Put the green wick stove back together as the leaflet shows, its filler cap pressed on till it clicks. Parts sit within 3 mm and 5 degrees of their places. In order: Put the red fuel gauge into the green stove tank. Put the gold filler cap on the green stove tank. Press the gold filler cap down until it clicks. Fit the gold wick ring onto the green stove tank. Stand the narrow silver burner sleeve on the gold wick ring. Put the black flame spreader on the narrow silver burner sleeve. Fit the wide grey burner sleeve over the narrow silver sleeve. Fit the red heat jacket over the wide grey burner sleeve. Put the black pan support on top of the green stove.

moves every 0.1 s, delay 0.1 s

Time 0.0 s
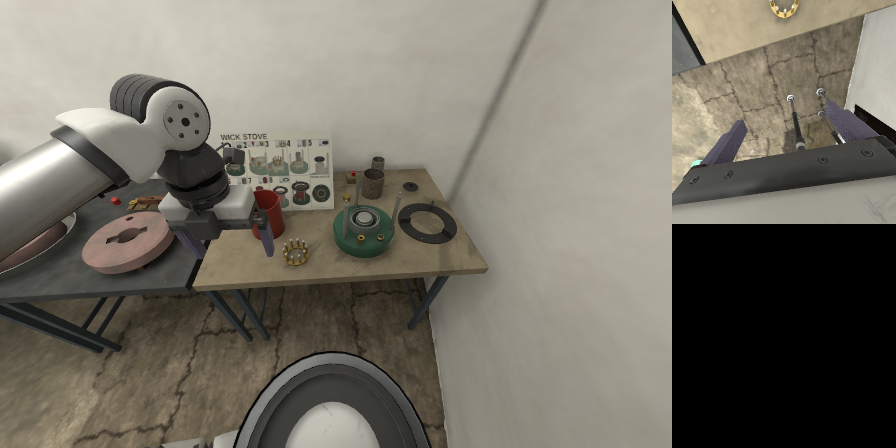C546 R456583307501600499600499503110e416546228

hold
R500497500
R500490500e500491500
R500482500e500482500
R500477500e500477500
R500478500e500478500
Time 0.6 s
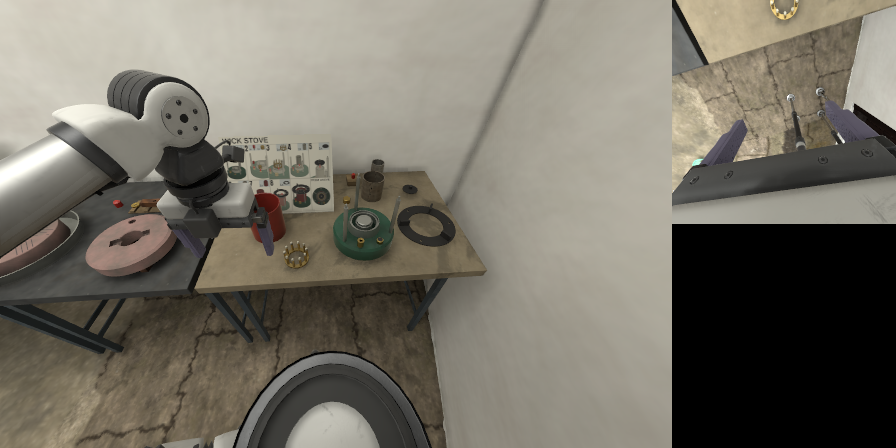C546 R456582307501600499600499503110e417547228

R500482500e500480500
R500489500e499487499
hold
hold
hold
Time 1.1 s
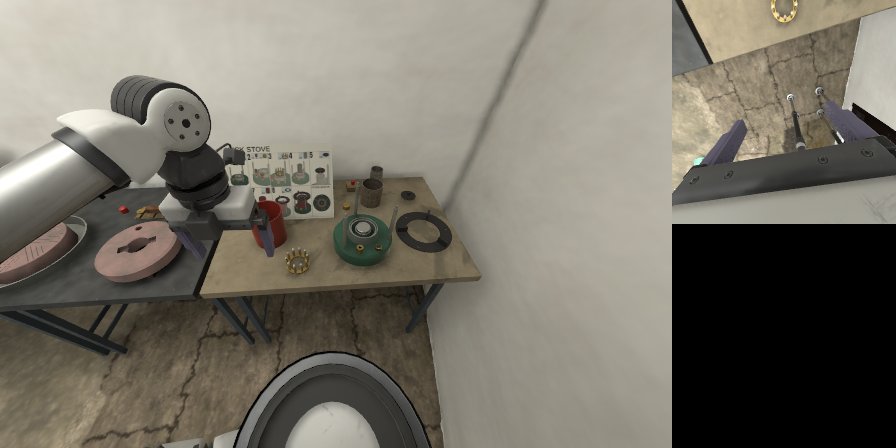C546 R456583307501600500600499503110e416546228

hold
R500500500
B504499500
B513497500
B526495500
B539492500
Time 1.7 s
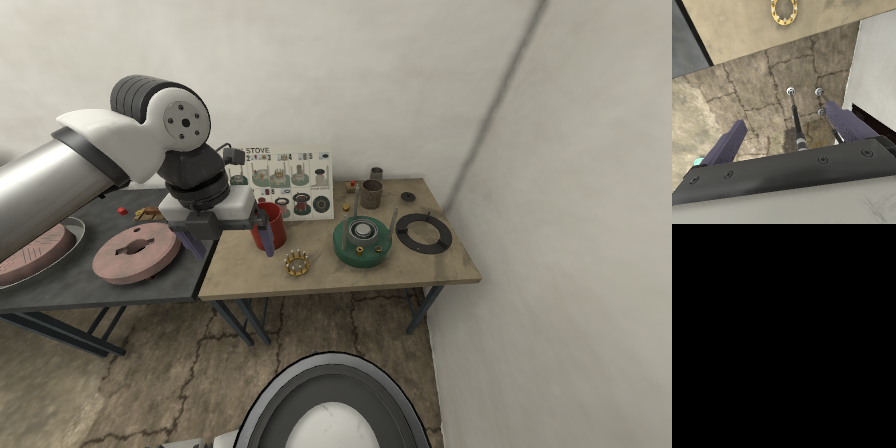C545 R456583307501600500600499503110e416547227

B550490500
B557488500
B561487500
B562487500
B559488500
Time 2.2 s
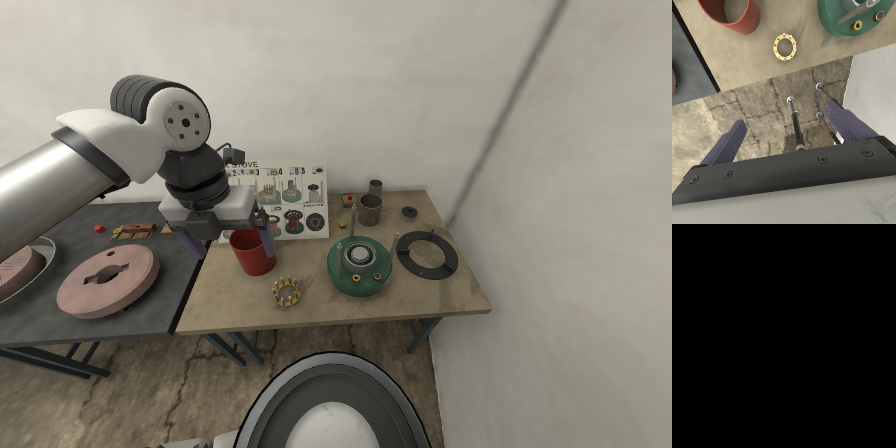C546 R456583307501600499600499503110e416546224

B554489500
B545490500
B534492500
B522495500
hold
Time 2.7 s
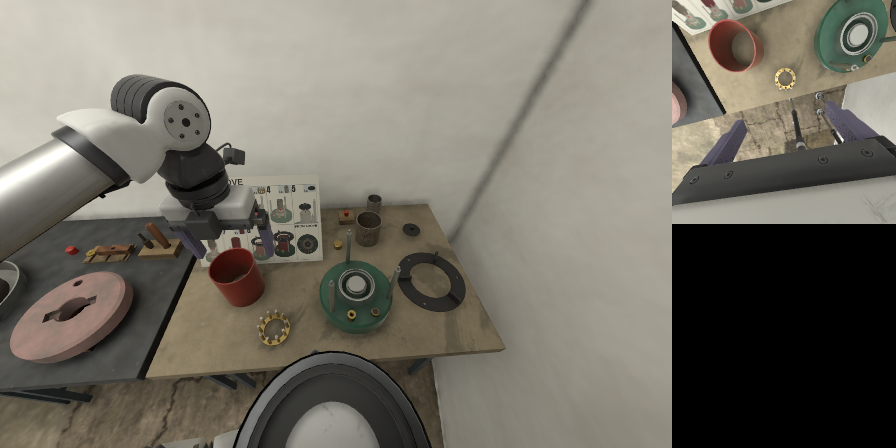C546 R456583307500600499600500503110e416546226

hold
hold
hold
hold
hold
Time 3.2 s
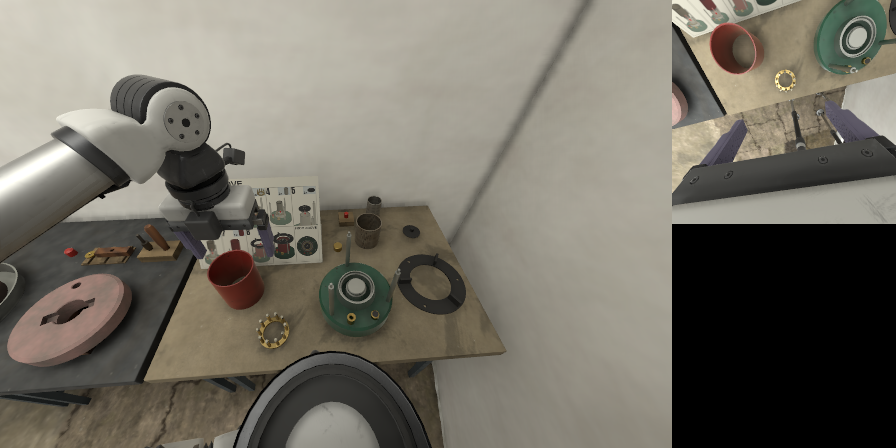C546 R456583307501600499600500503110e416546228

hold
R505502511500500500460
R511504524501499501460
R517506536501499501460e497496542
R522507543501498500500e497502555
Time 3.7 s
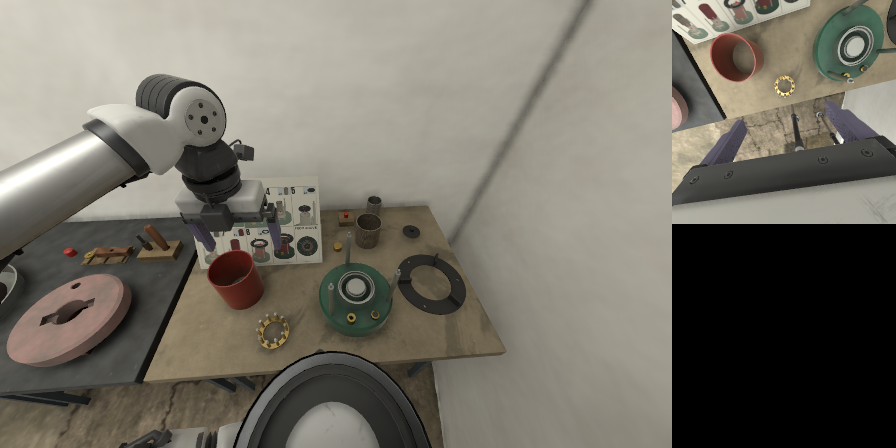C546 R459584313500600500600500504105e416545233

R524508547500498500460
R524508548500497500460
R524508549501497500466e509501556
R524508549501497500500e510510557
R524508549501497500500e514508554
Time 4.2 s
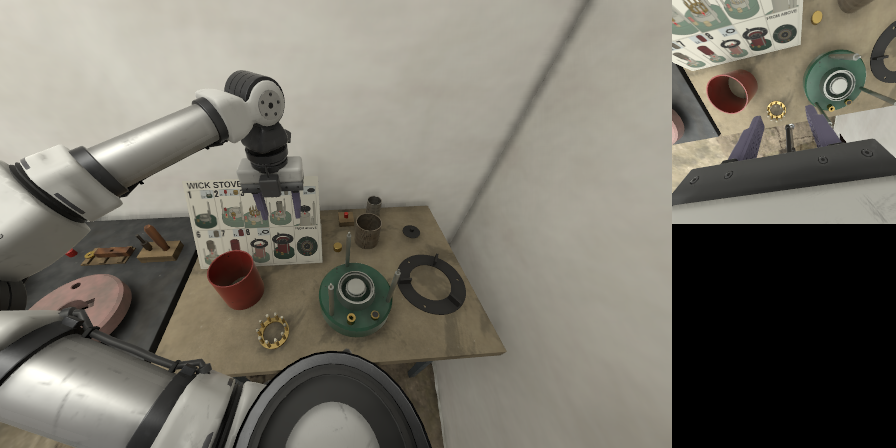C546 R472589338500600500600500508052e418544263

R524508548501496500500e519503549
R524508548501496500500e523500546
R523509548500497500500
R523508549500497500500
R524508549501496500500
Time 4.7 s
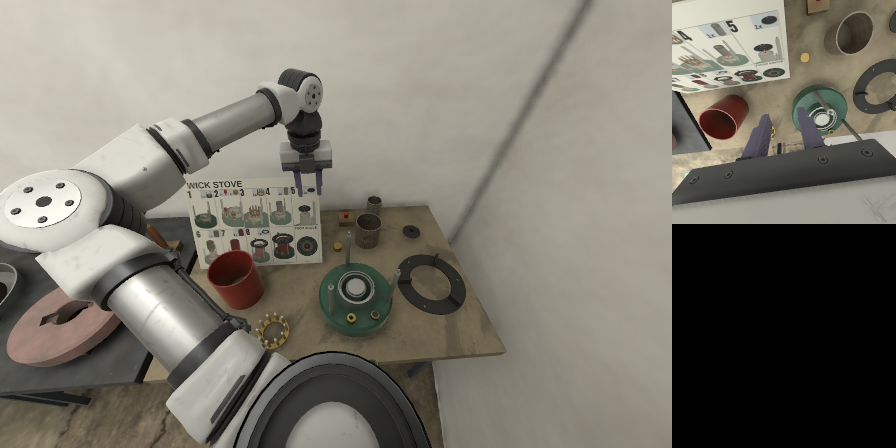C546 R485593364500600499599501515036e429546290

R524508549501496500500
R523508549501497500500
R523509549501497500500
R523509549501497500500
R523509548501498500500
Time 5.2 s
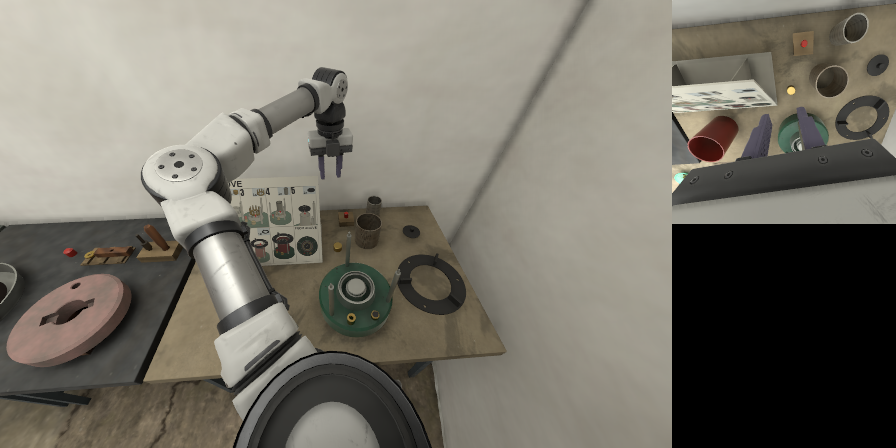C546 R498597390500600499598501521036e448550312

R523511547501498500500
R521520543501498500500
R517531537
R510543525501499500500
R505550513
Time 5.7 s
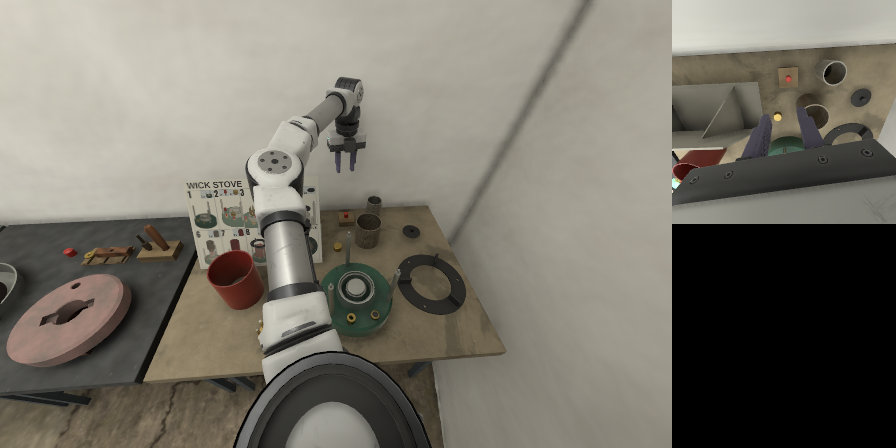C546 R509608412500600500597500524036e473559328

R500554505
R500554501
R499553500
R500550500
R499540500
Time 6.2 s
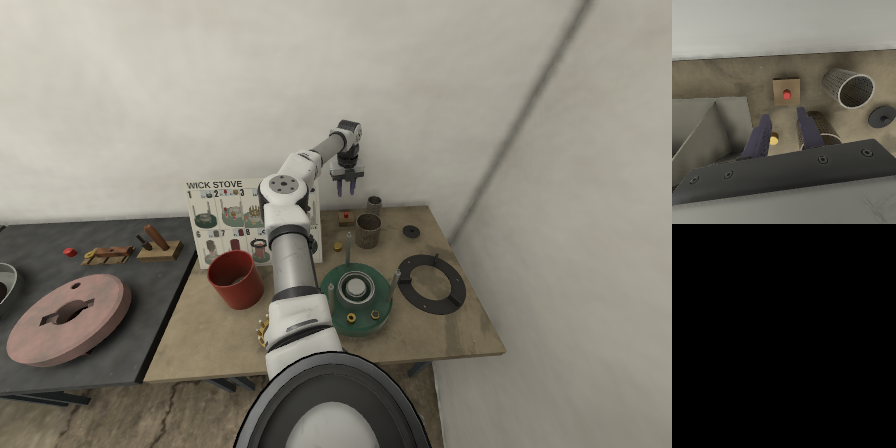C546 R510636414500600500597500525036e474573330

R500527500
R500513500
R500504500
hold
hold
R501511500
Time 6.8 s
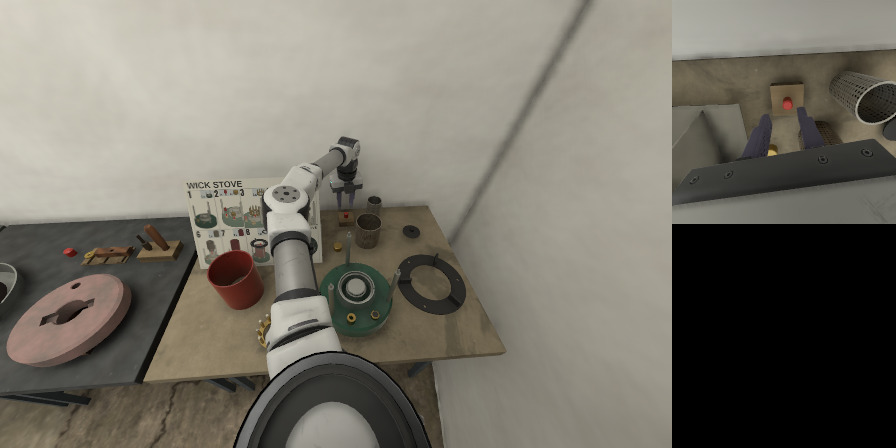C546 R510646414500600500597500525036e474580331

R502521499
R503525499
R502522500
R502519500
R501515500
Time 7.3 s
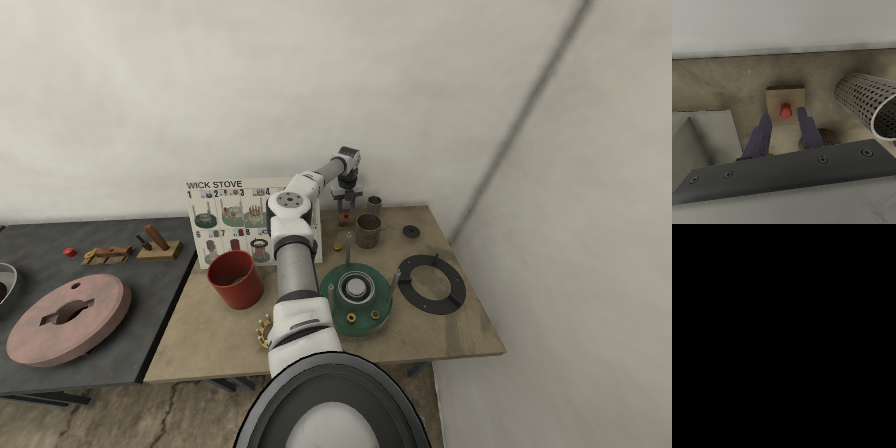C546 R511656414500600500597500525036e475584331

R500511500
R499507500
hold
hold
R500500500500500500475
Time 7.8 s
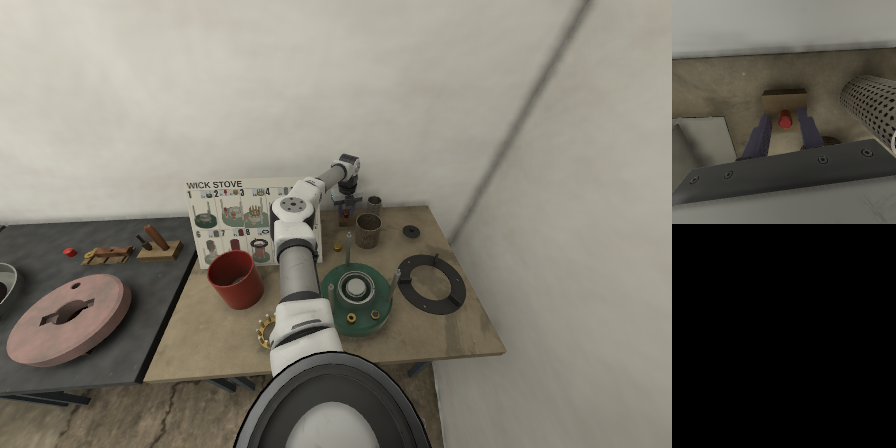C546 R511661414500600500597500525036e476587331

hold
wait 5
R500500500500500500492
hold
hold
R500488500
